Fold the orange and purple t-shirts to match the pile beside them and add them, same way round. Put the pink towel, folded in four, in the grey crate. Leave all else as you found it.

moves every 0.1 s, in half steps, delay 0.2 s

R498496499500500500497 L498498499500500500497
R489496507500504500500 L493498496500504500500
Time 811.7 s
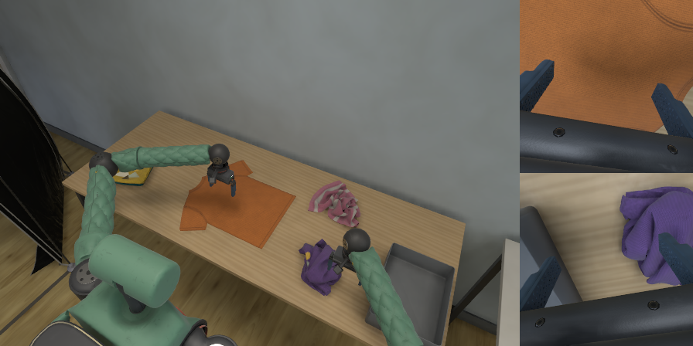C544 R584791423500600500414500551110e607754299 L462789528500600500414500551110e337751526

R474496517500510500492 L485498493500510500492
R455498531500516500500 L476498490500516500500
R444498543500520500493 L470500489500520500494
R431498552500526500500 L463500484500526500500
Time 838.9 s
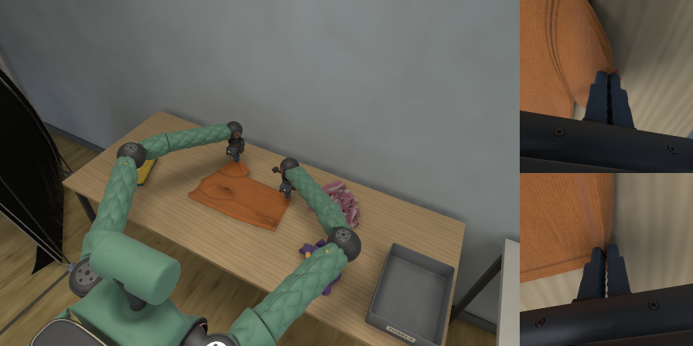C544 R540822548504600507546492588005e576746424 L473812603504600507548492587002e366740529

R494484482518500490500 L476464451518500490500
R493486484520500491500 L475468448519500488500
R493490484521500489500 L474478447519500488500e442496488
R493494481521500489500 L474486447521500489500e444498487
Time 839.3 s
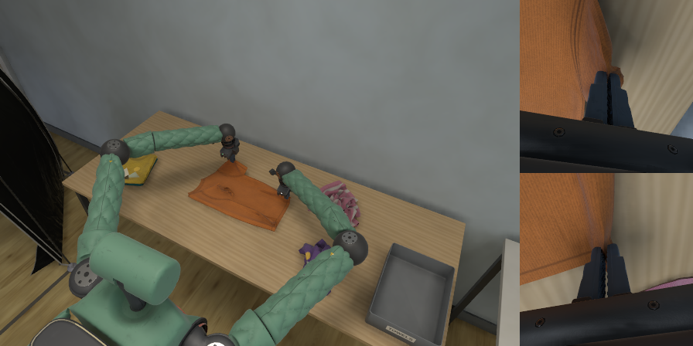C544 R539820546510598519545478587005e580743419 L469805595510598519547478585002e350734527

R493496481521500489500 L474490447521500489500e447500487
R494496482522500490500 L474496447521500489500
R491498483521500489500 L474496447521500489500
R493498481521500489500 L471500443521500489500
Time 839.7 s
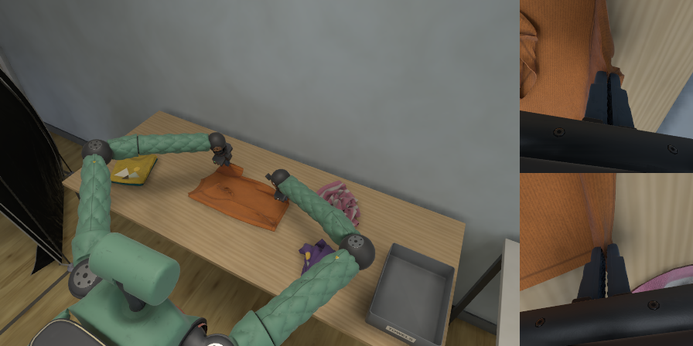C544 R537818542518592534543462582005e584740413 L463802584518592533545462581002e334732523

R493498481521500489500 L472504446521500489500
R493500481522500490500 L472510446521500489500
R491504483521500489500 L475518448521502489500
R493506484519500488500e503512499 L476524451520502491500e468526490
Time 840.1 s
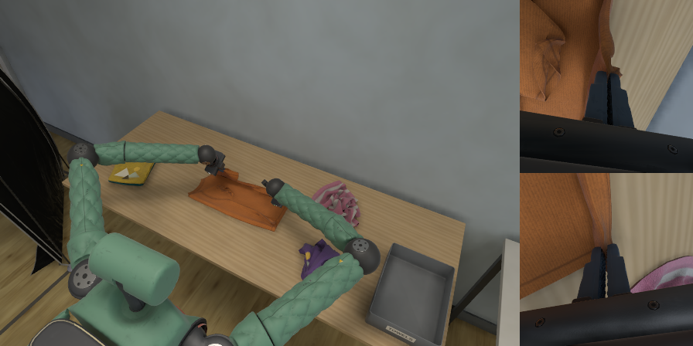C544 R535818539525585547539447575005e587740409 L457802573525585547541447574002e321734519

R495508485518500490500e502514501 L477530453517500491500e475526492
R495506485517500491500 L478532456517500491500e476532493
R495510485517500491500 L480540460517500491500e480536495
R494508487514500492500 L482542464514500492500
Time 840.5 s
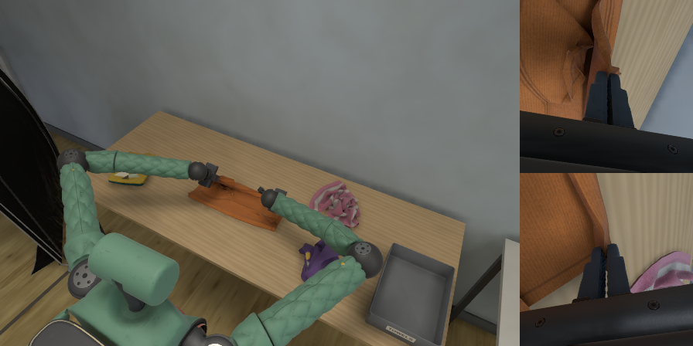C544 R534820536531575559534434567005e589741406 L452807563531575558537434566002e312739515

R495508490510500495500 L487540471510500495500
R497504493509500496500 L490536478508500495500
R499502495507500497500 L493528484507500497500
R500502496 L496522488
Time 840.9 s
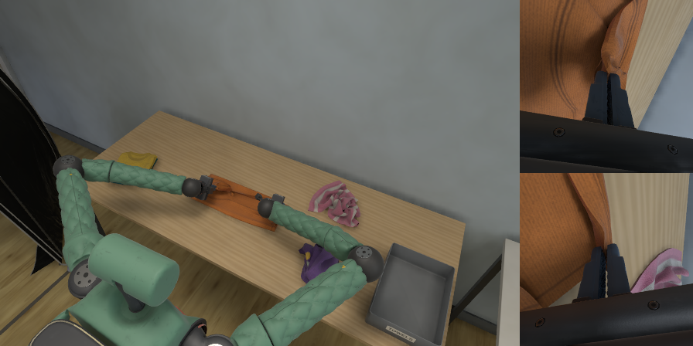C544 R532822534535567566531426560005e590745405 L448816556535567565533426559002e307746514

R500500496 L498512492503500499500
hold
hold
hold
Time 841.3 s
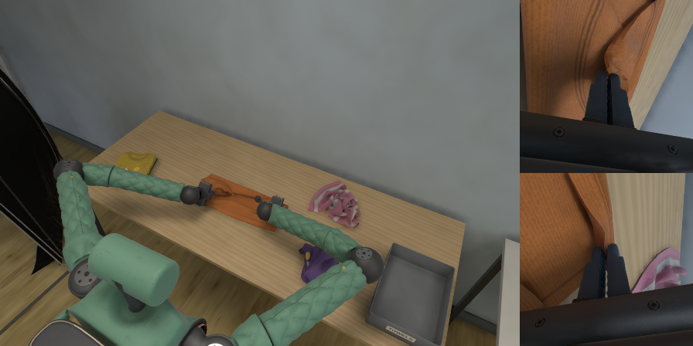C544 R532823534536565567529424557005e590746405 L447821554536565567532424556002e306750514

hold
hold
L503496499
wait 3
R499496495504500498500 L497496493503500499500
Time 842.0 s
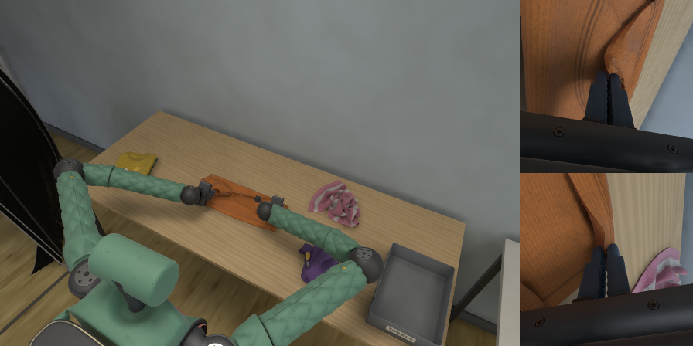C544 R532823534536565567530424558005e590746405 L447821554536565567532424556002e306750514

R497498493507500497500 L496496488507500497500
R496500491509500496500 L493498484508500495500
R496498491510500495500 L491500483510500495500
R496498491509500494500 L493500484508498495500
R497498493507502497500 L494498487507500497500
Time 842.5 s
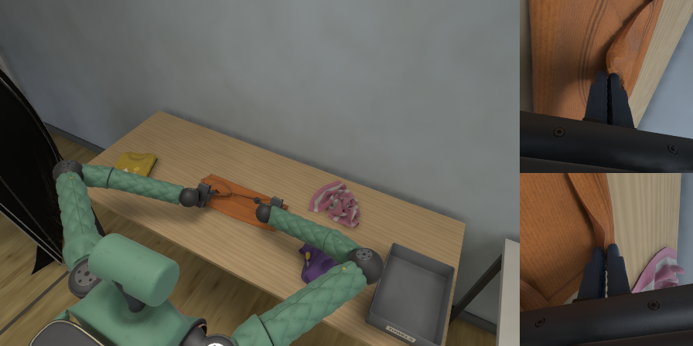C544 R531823533537561570528421555005e590748405 L446821552537562569530421554002e304751513

R500498496504502498500 L498496492504500498500
hold
hold
hold
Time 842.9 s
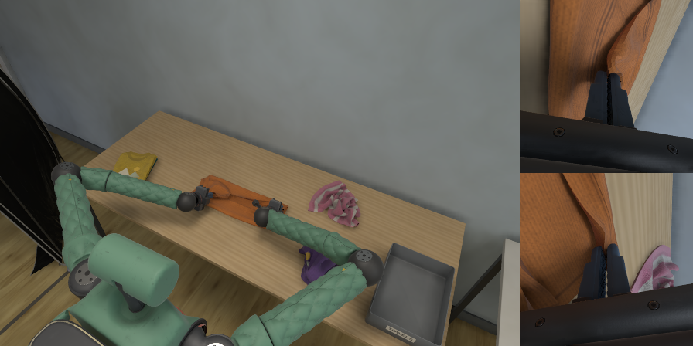C544 R531823532539557572526418551005e591749405 L445822550539557572528418550002e303754512

hold
R499496497500500500509 L499496497500500500511
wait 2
L501498498
hold
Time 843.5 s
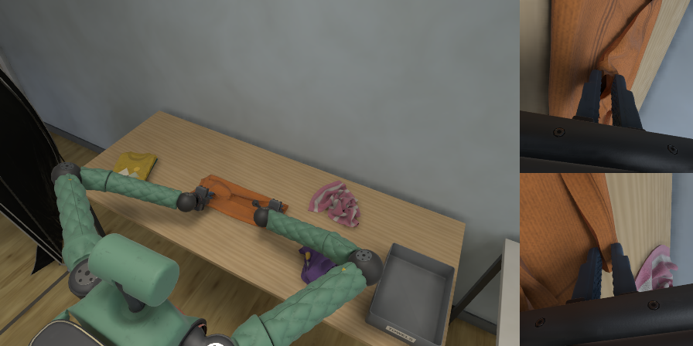C544 R531823532540557572526418551014e591749405 L445822550539557572528418550013e303754512

hold
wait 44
R502498497500500500512 L501496498502500501513
hold
L499496497500500500500
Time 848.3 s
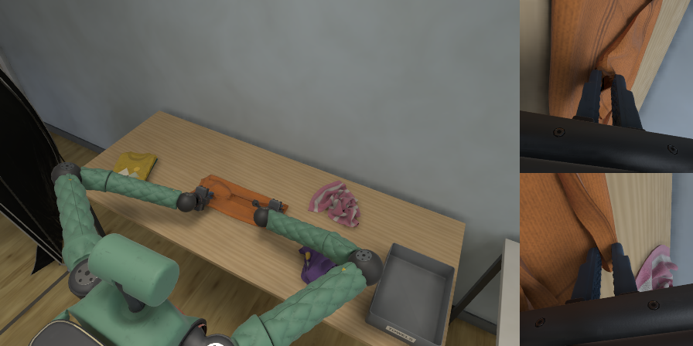C544 R531823532540557572526418551014e591749405 L445822550539557572528418550013e303754512

L499496497
hold
hold
hold
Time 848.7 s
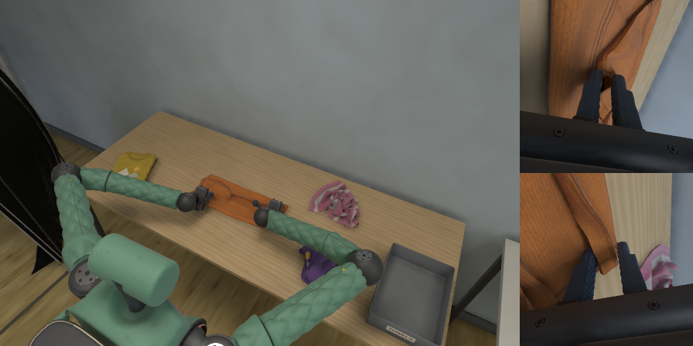C544 R531823532540557572526418551025e591749405 L445822550539557572528418550013e303754512

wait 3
R497494493 L498492492
R493486481e499492502 L493484481e503492499
R485474467 L485474467
R476462455 L479462454
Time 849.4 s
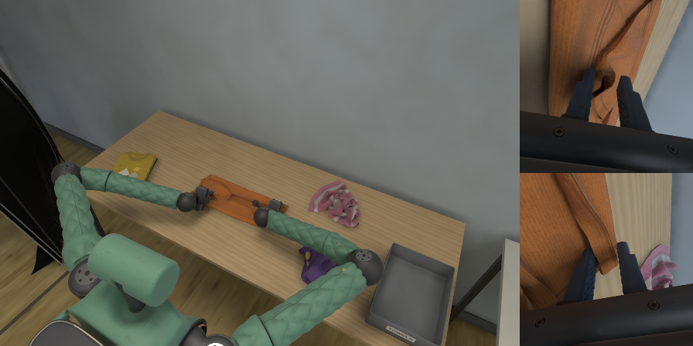C544 R531823531540557572526418551025e591749405 L445822550539557572528418550026e302754512

R480466460 L480466460
R490480478 L490480478
hold
R502500501
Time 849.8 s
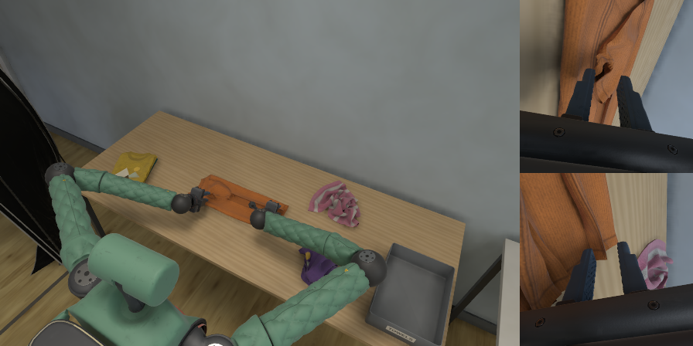C544 R527817524540557572526418551026e592745402 L441816542539557572528418550026e298752509

hold
L499496497
hold
R498494496 L498496496
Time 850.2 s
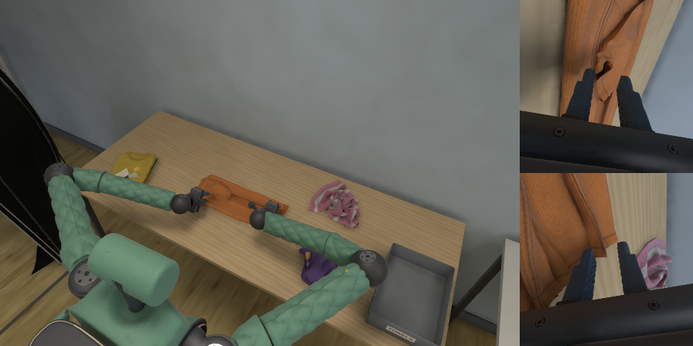C544 R527817524540557572526418551026e592745402 L441816542539557572528418550026e298752509

L499496497
hold
hold
R493490496499502506500 L497490501499502506500
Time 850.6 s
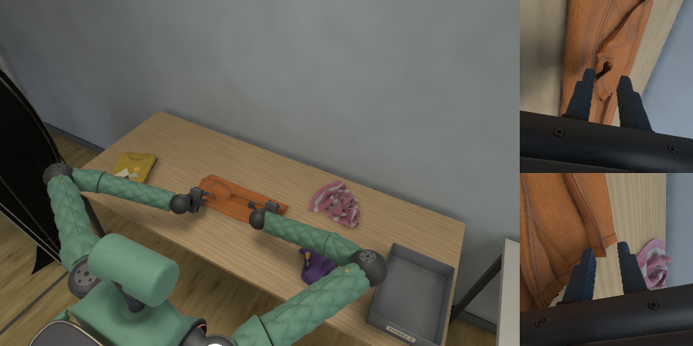C544 R526817523540557572526418551026e592745402 L440815542539557572528418550026e297752508

R484482492498506511500 L493484503496506511500
R473474491497510517500 L490476508492510516500
R465470493495514520503e488492521 L487472513489514522500
R456466495493516524500e479494531 L487468518487518525500
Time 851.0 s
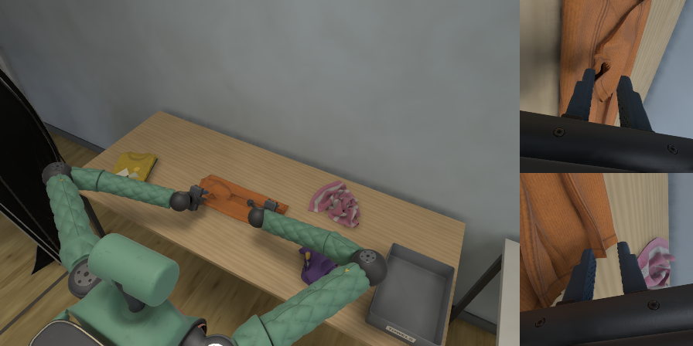C544 R524815523539560570531420551026e592745402 L439814543538561570534421551026e297750508

R449466495493520526500e476496537 L488470521486520527500
R447470496493522526500 L488474523486520527500
R443474498493522526500 L491476527486520527503
R440484499492520525500 L491484527486522527500e523468509
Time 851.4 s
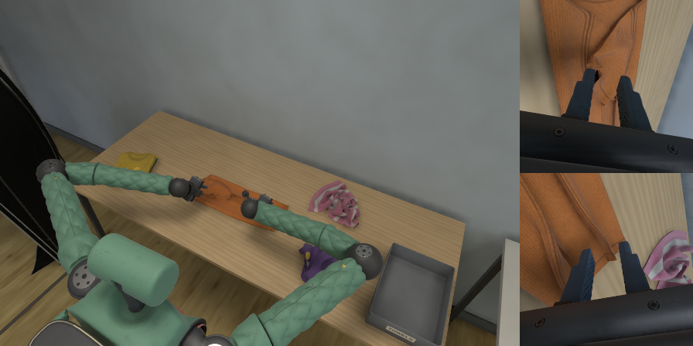C544 R514808522536569563551429549029e589743406 L437808547534573559554433552026e295744506

R436490501492520525500 L492490528489524526500e526470511
R431496502493522526500 L494494534489524526500
R425498504493522524500 L497496540487522525500
R421496503494522522500 L499496548487524522500
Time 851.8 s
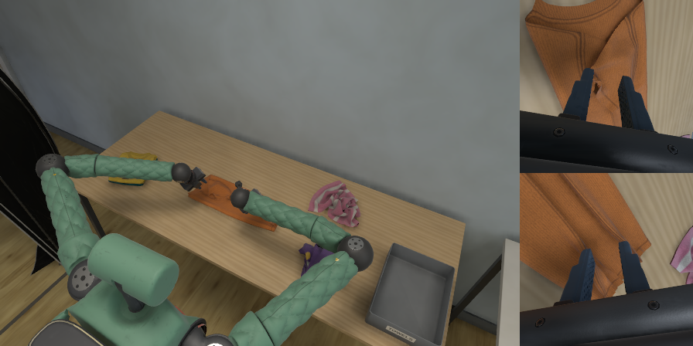C544 R501806523531579553570443543029e583744415 L435806554527584547573450547029e297738506

R414496507491524523500e446518563 L501496552487526522500
R413498508491524523500 L502498555487526522500
R409496511492524521500 L505496557486526519500
R408498512490526520500 L505496557486526519500e561486530
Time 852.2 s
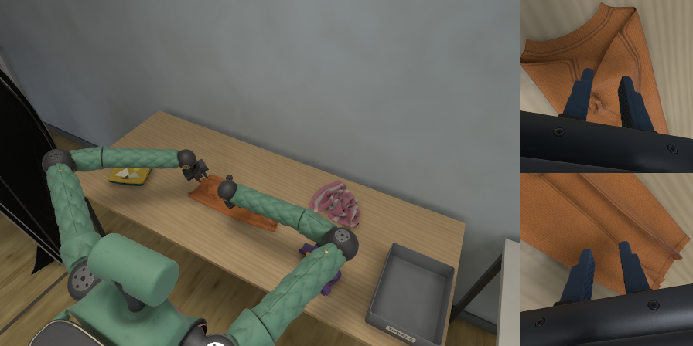C544 R484806524525587543585459533029e574748426 L434806565520592533587468537029e303734509

R408496517490526520500 L506496555487528518500e566486530
R409496520490526520500 L508498549487528518500
R409496522491528518500 L508500545486530515500
R411496528491528518500 L509500538486530515500
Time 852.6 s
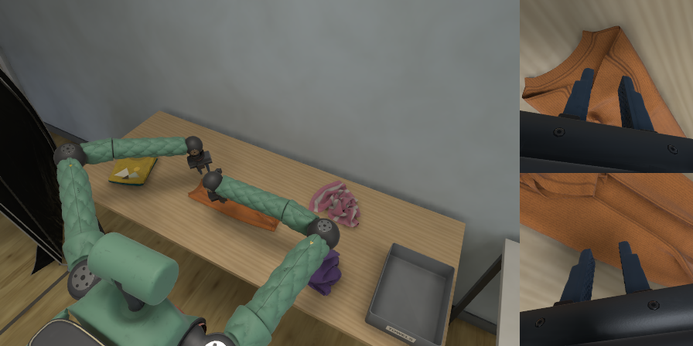C544 R465806528519592533595474518029e561751439 L435806577512597520596484521029e313730514

R417498534492528516500 L507500530487530513500
R418500539491530515500 L509500520487532513500
R420504543491532515500 L509504512488532512500e553510520
R416512545491532515500 L511510509488532509500e556508520
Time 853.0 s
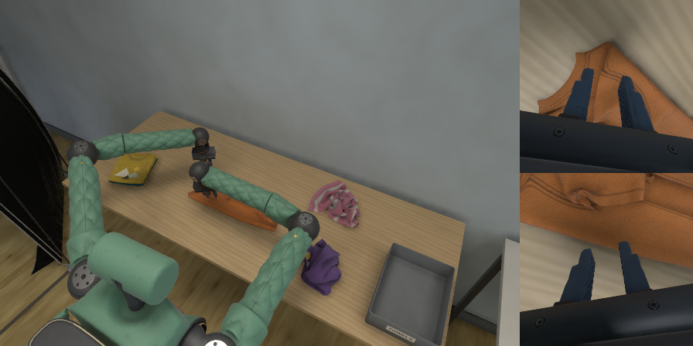C544 R446806535513596523599486499029e545756450 L437807585505600508600495500029e324730519

R421522546493532512500 L510518506489532507500
R424530545493534512500 L510526503489534507500
R433538541494532510500 L506534501490534505500
R454544530495528509500 L505540499493528503500
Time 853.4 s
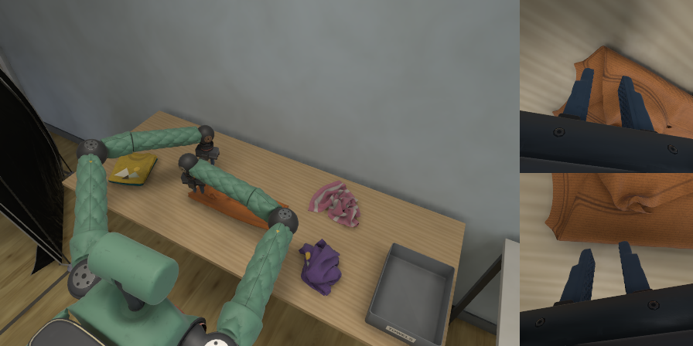C544 R429810545508599513597495476029e527761459 L439811587499600498597500476029e332731522

R468546518499524506500 L505544496495524501500
R486542508500518504500 L505540496497518501500e528528512
R495534504501512503500 L503534495499512502500e529520510
R497520501 L502518497
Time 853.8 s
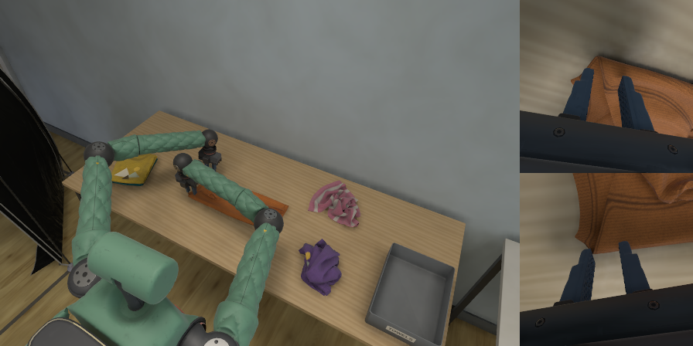C544 R420820551505600508591499458029e514768463 L440820588496600493590501457029e337736524

hold
R499496497
hold
hold
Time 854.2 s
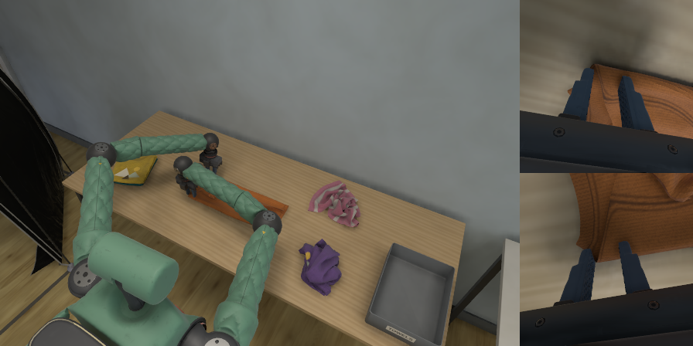C544 R419824552504600508589500454029e512771464 L440824588495600493589501454029e339737525

hold
R501498498
R503498499 L502498497
hold
L501496498
hold
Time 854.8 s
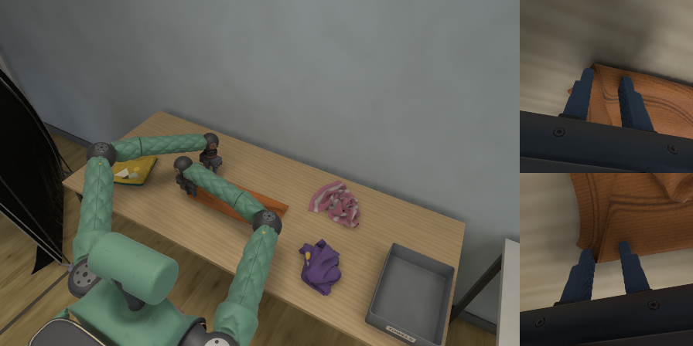C544 R419824552504600508589500454029e512772463 L440824588495600493589501454029e339737525

hold
R503500495 L503500495
R504504493 L507504492498502499500
R507506492498502499500 L508506491
R507506492 L507504492
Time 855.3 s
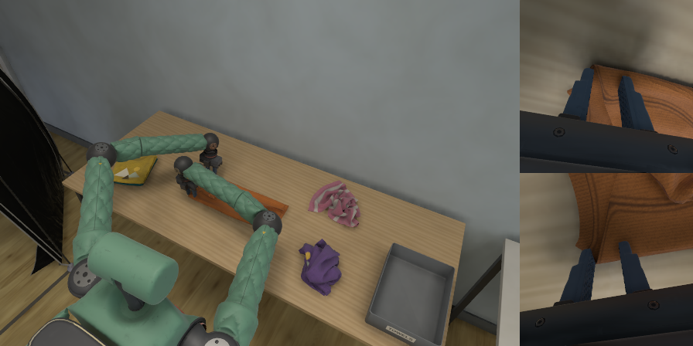C544 R420824552504600508589500454029e512772463 L441824588495600493589501454029e339737525

L504500493
hold
hold
hold
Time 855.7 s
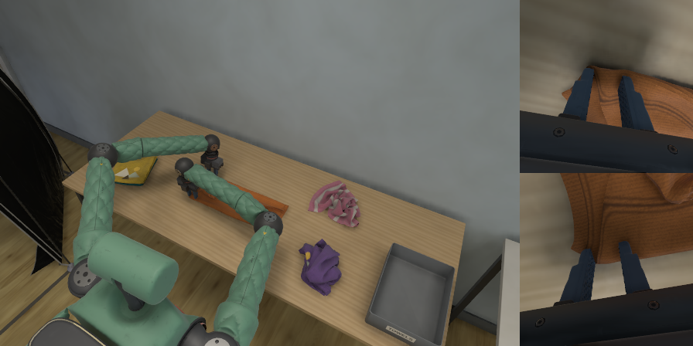C544 R421826551505600507589499454029e513773463 L442826587496600492588500453029e340738525

hold
R502500497 L501500498
R502502497 L501502498
R501502498 L499502497
R501502498 L499502497
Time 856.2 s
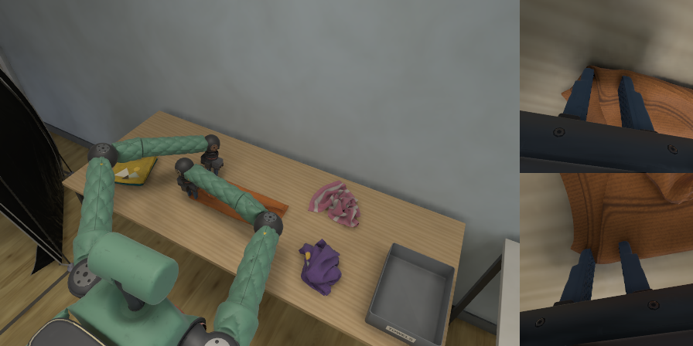C544 R421827551505600507589499454029e513773463 L442827587496600492588500453029e340738525

R501502498 L500502496
R501504498 L500502496
R501504498
R501504498500500500496 L499502497500500500496
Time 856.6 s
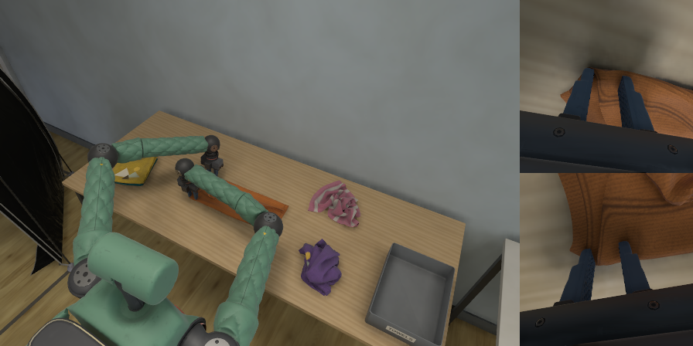C544 R421827551505600507589499454029e513773463 L442827586496600492588500453029e340739525

R502502497 L502502497
R505502496502500501490 L503502495500500500490
R505504496 L506504494
R506502494500500500496 L506502494501500503495
